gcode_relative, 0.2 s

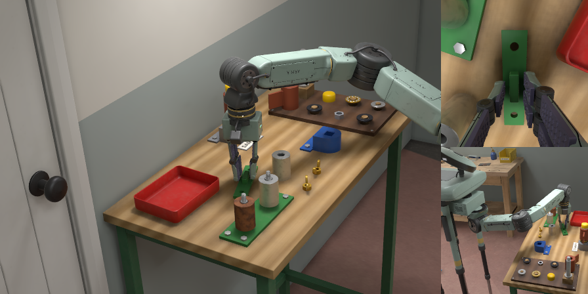R 702 253 35, 0 0 -100, 89 45 0, 24. Base. Camera -223 1352 867, 59 -65 -47, -76 -64 -7

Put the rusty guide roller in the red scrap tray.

G91 G1 X-6.4 Y7.3 Z25.7 A1.4 B-0.9 C-3.1 S63.9
